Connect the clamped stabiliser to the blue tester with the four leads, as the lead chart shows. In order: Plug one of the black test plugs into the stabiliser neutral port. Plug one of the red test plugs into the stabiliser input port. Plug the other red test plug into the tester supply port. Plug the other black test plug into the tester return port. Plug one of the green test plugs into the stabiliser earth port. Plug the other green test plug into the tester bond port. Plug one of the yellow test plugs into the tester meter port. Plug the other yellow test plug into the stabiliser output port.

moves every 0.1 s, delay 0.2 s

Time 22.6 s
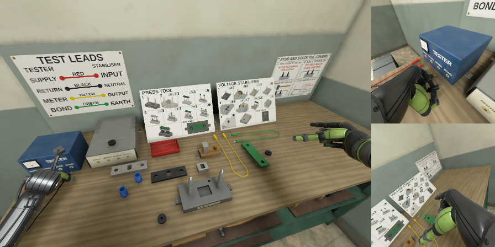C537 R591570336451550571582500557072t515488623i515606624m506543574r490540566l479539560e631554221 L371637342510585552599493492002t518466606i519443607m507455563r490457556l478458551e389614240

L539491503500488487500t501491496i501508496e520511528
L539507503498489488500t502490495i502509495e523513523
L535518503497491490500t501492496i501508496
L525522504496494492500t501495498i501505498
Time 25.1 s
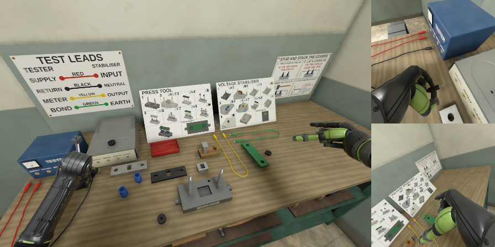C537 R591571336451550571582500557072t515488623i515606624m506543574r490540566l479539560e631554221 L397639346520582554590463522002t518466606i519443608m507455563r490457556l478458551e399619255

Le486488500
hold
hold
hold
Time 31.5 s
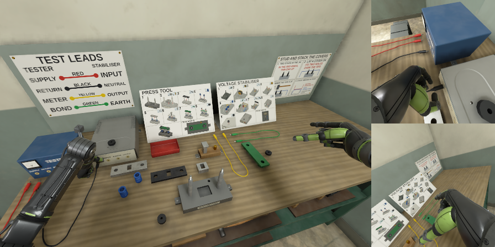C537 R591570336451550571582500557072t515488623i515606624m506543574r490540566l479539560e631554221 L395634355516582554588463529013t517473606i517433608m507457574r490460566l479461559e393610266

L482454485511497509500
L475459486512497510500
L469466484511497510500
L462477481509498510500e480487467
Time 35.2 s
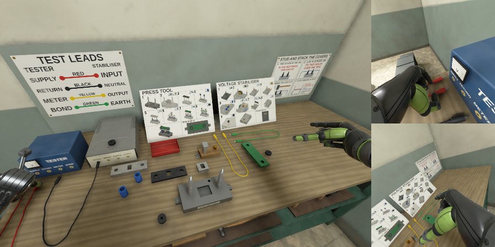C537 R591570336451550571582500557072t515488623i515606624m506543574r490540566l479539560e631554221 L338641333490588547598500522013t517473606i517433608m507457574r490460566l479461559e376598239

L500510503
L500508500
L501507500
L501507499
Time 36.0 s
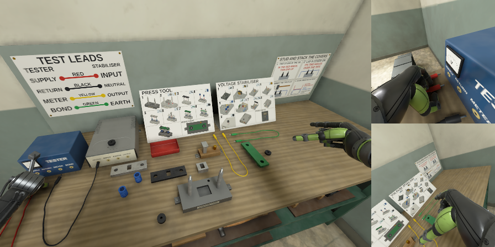C537 R591570336451550571582500557072t515488623i515606624m506543574r490540566l479539560e630554222 L337647337488587548598502521013t517473606i518434607m507457574r490460566l479461559e378602243

hold
hold
L500505499e498497500
L501502500i499498502
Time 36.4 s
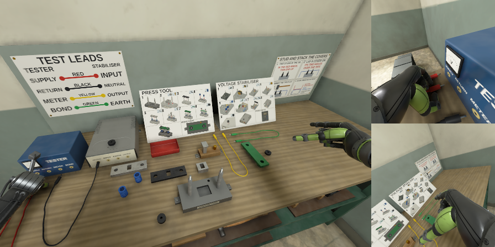C537 R591570336451550571582500557072t515488623i515606624m506543574r490540566l479539560e630554222 L337647337488587548598502521012t517473606i518435607m507457574r490460566l479461559e378602243

L502501500
L503500501
L504501500500500499500
L504501499i500501499
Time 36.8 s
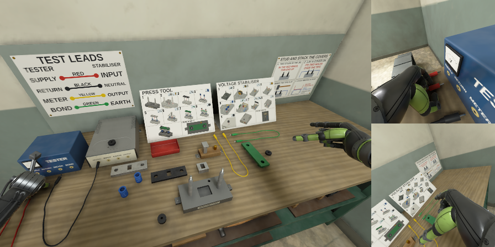C537 R591570336451550571582500557072t515488623i515606624m506543574r490540566l479539560e631554221 L339648337489587548598501521013t517473606i517433609m507457574r490460566l479461559e379602243

hold
Li500501498
Li500500499
hold
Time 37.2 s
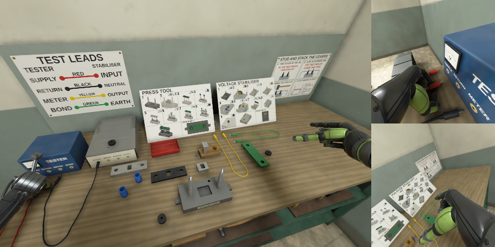C537 R591570336451550571582500557072t515488623i515606624m506543574r490540566l479539560e631554221 L339649337490587548598500521013t517473606i517433608m507457574r490460566l479461559e379602243

hold
L500500500
L500502500
L500503499
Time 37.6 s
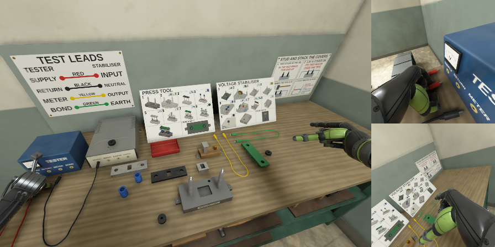C537 R591570336451550571582500557072t515488623i515606624m506543574r490540566l479539560e631554221 L339649337490587548598500521013t517473606i517433607m507457574r490460566l479461559e379602243

L500499499
Lt500500501
hold
hold
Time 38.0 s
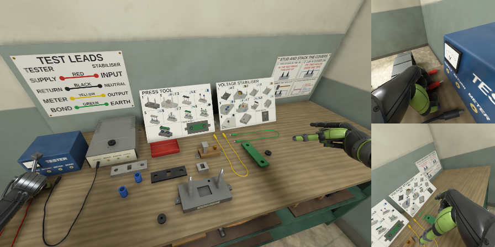C537 R591570336451550571582500557072t515488623i515606624m506543574r490540566l479539560e631554221 L339649337490587548598500521013t518473606i517433607m507457574r490460566l479461559e379603243

hold
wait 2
Lt499500500
Lt500495500i501505500
hold
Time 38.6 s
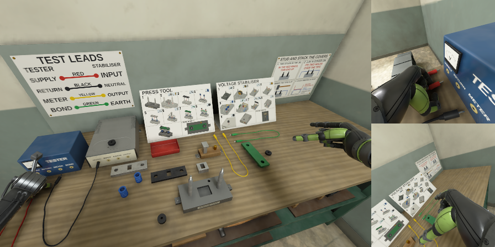C537 R591570336451550571582500557072t515488623i515606624m506543574r490540566l479539560e631554221 L339649337490587548598500521013t518473607i517433607m507457574r490460566l479461559e379602243

L501500499i501505500
Li500505500
L500500499i500505500
Lt499498500i500505500
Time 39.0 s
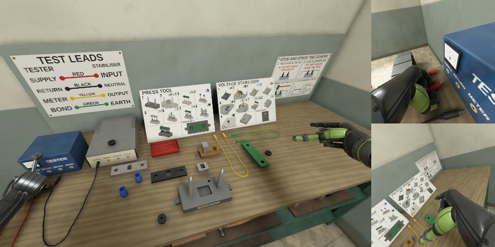C537 R591570336451550571582500557072t515488623i515606624m506543574r490540566l479539560e631554221 L340649337490587548598500521006t518468606i518439608m507457574r490460566l479461559e379603243

Lt499497500i500502500
Lt500498498i501502498m500500499r500500499
Lt500494496i501506496m500500497r500500497l500499498
Lt501492495i502508495l501500497
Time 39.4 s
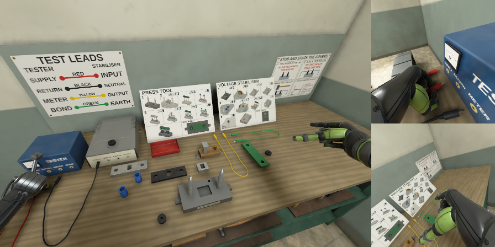C537 R591570336451550571582500557072t515488623i515606624m506543574r490540566l479539560e631554221 L339649337490587548598500521003t518467607i518442608m507457574r490460566l479461559e379603243

Lt501496498i501504498m500500497r500500497l501499497
Lt500499500i500503499m500500497r500500497l501499498
Lm500500497r500500497l500500498
Lm500500497r500500497l500500498
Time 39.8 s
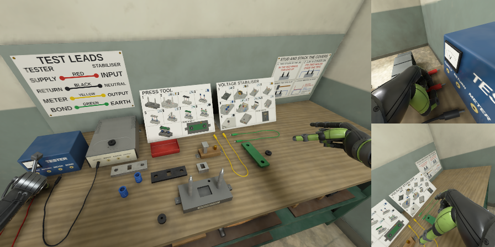C537 R591570336451550571582500557072t515488623i515606624m506543574r490540566l479539560e631554221 L339650337490587547598500521001t518466605i519443607m507457571r490460563l479460556e379603243

L500500500m500500497r500500497l500500498
hold
Lm500500497r500499497l500499498
Lt501497498i501505497l500499498
Lt501498499i501504498m500499498
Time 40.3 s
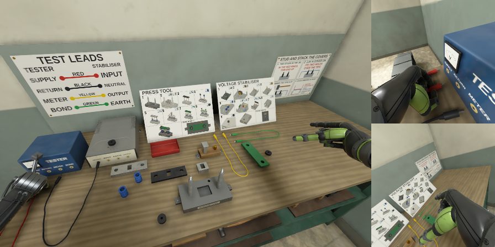C537 R591570336451550571582500557072t515488623i515606624m506543574r490540566l479539560e631554221 L339649337490587548598500521001t518466606i518443607m507457566r490460558l478460553e379603243

Lm500499498r500499499l500499499
L500499499t500498499
L500497499m500499499r499498499
L500493499
L501485499502499500500
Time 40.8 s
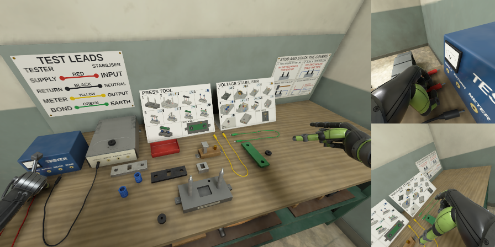C537 R591570336451550571582500557072t515488623i515606624m506543574r490540566l479539560e631554221 L339649337490587548598500521002t518466606i519443607m507456563r490458556l478458551e379603243

L503475499505498501500
L504465498508497501500t500496499i500505498
L505456497510497501500e494493489
L507448497511496501500i501506498e494492491
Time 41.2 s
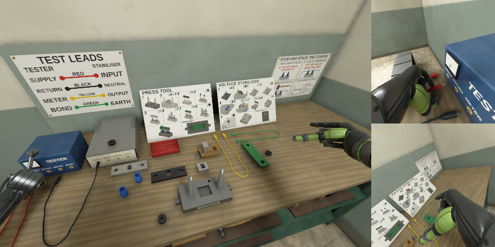C537 R591570336451550571582500557072t515488623i515606624m506543574r490540566l479539560e631554221 L340642336488585552597500523002t518466606i519443607m507455563r490457556l478458551e378602241

L508444497511495500500t500494498i501507497e496493496
L508442497509494500500t501493497i502508496e496493501
L511446497507494499500t501492496i502508495e495492507
L515451497505495499500t501490495i502509494e494490511
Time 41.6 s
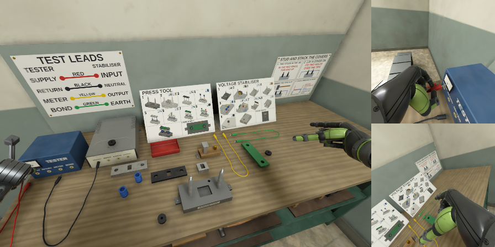C537 R591570336451550571582500557072t515488623i515606624m506543574r490540566l479539560e631554221 L343619336484575564596496529002t518466606i518444608m507455563r490457556l478458551e376599238

L522456496503495498500i501510494e494489514
L532465494500496497500e495488517
L538473492498496497500e496488519
L538480492497497497500e496487519
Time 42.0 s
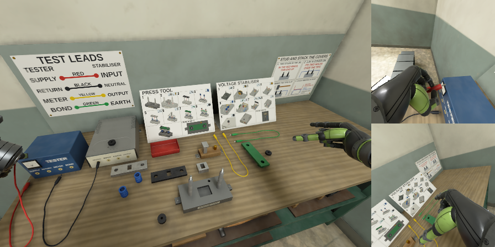C537 R591570336451550571582500557072t515488623i515606624m506543574r490540566l479539560e631554221 L353597334480572567593492537002t518466606i518444608m507455563r490457556l478458551e373593244

L532486494497498497500e490476513
L523491496e485462505
L512495496498500499500e487464500
L505498497e494481500
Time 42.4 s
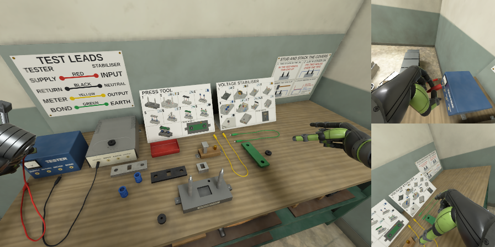C537 R591571336451550571582500557072t515488623i515606624m506543574r490540566l479539560e631554221 L367590331480575564591490541002t518466606i518444608m507455563r490457556l478458551e369583249

L501500499499500499500t501491496i502509495e498495500
Lt501495497i501506496
Lt501496498i501505497
B500499499
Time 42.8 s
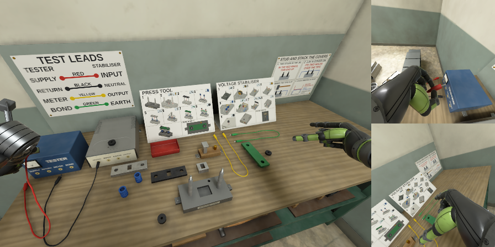C537 R591570336451550571582500557072t515488623i515606624m506543574r490540566l479539560e631554221 L368590330480576562591490541002t518466606i519444608m507455563r490457556l478458551e367578249

Lt500496498 B503494489
B507484471
B510474455
B511471450
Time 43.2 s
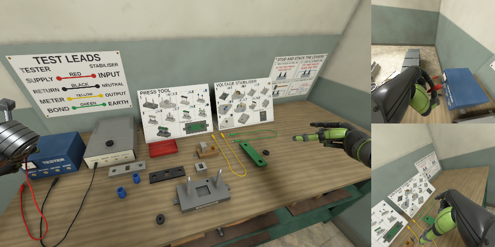C537 R591570336451550571582499557072t515488623i515606624m506543574r490540566l479539560e633554222 L369591331481576562591489541002t519466606i519444608m507455563r490457556l478458551e370578249

L506496501 B511473455
B508482470
hold
hold
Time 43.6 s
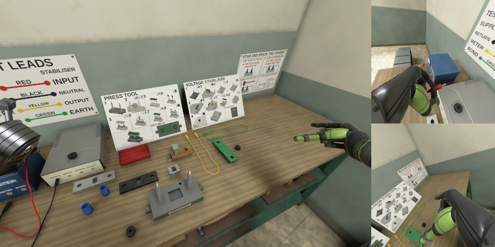C537 R591571336451550571582501557072t515488623i515606624m506543574r490540566l479539560e628553221 L368589330480576562591491541002t519466606i519444608m507455563r490457556l478458551e364577246

hold
hold
hold
hold
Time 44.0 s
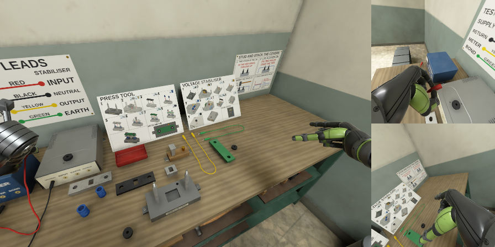C537 R591570336451550571582500557072t515488623i515606624m506543574r490540566l479539560e632554222 L368591330481576562591489541002t519466606i519444608m507455563r490457556l478458551e369578249

hold
hold
hold
hold
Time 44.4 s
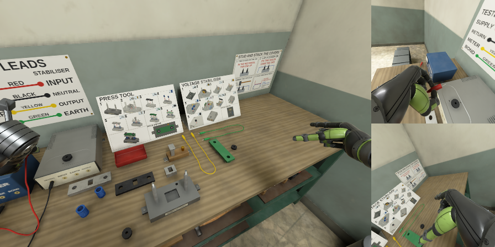C537 R591571336451550571582500557072t515488623i515606624m506543574r490540566l479539560e630554221 L368590330480576562591490541002t519466606i519444608m507455563r490457556l478458551e367578248

hold
hold
L502504497
L504510495
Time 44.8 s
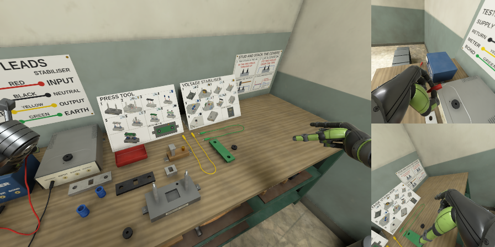C537 R591570336451550571582500557072t515488623i515606624m506543574r490540566l479539560e631554221 L368590330480576562591490541002t519466606i519444608m507455563r490457556l478458551e367578249

L506519492499500500500
L507528490498500499500
L507537489497501498500e505517487
L507543490496501498500e505516486
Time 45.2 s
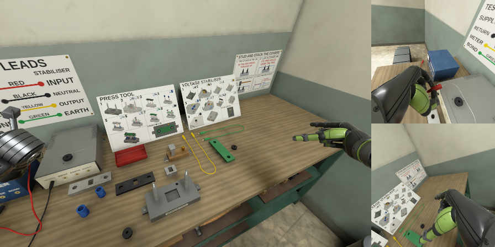C537 R591570336451550571582500557072t515488623i515606624m506543574r490540566l479539560e631554221 L370597328480576561591490541002t519466606i519444608m507455563r490457556l478458551e368581247

L505547493495501498500e506515490
L503549496494501497500e506514493
L502548497493501497500i501506496e506514496
L502545498493501497500e506513499
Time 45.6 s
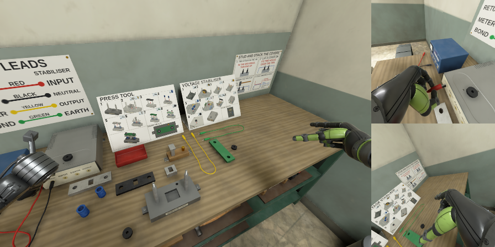C537 R591570336451550571582500557072t515488623i515606624m506543574r490540566l479539560e631554221 L373617325484581556591490540002t519466606i519444608m507455563r490457556l478458551e370588242

L501537500494501497500t500495498
L500526501496501498500t500493497i501508495
L499516502t501492497i502509495
L499508503499500499500t500496498i501506496
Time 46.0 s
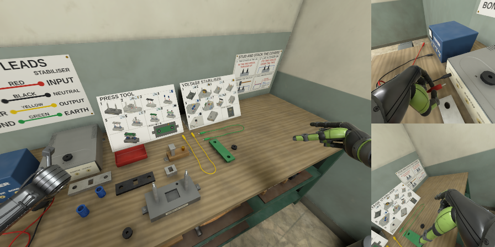C537 R591570336451550571582500557072t515488623i515606624m506543574r490540566l479539560e631554221 L373635324488587548591490540002t519466606i519444608m507455563r490457556l478458551e373594241

L499503502t500496499i501505497
L500501501
L500500500
hold
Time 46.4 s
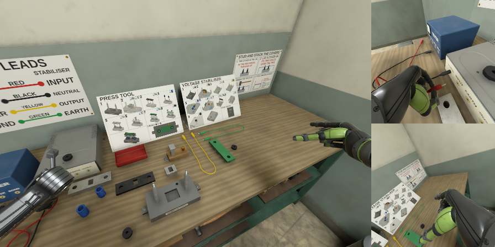C537 R591570336451550571582500557072t515488623i515606624m506543574r490540566l479539560e631554221 L373639325489588547591489540002t518466607i519444608m507455563r490457556l478458551e375596242

hold
L499502503499500500500
L499504507498500499500
L498506510497500498500
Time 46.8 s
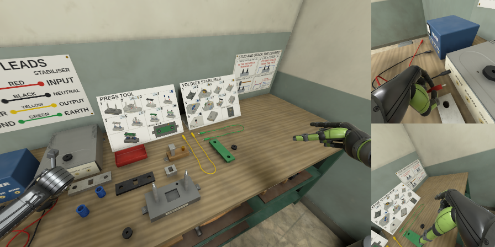C537 R591570336451550571582500557072t515488623i515606624m506543574r490540566l479539560e631554221 L373639326489588547591490540002t518466607i519444608m507455563r490457556l478458551e375596242

L497506512497500498500
L496504512498500499500
L496501510
L496499508
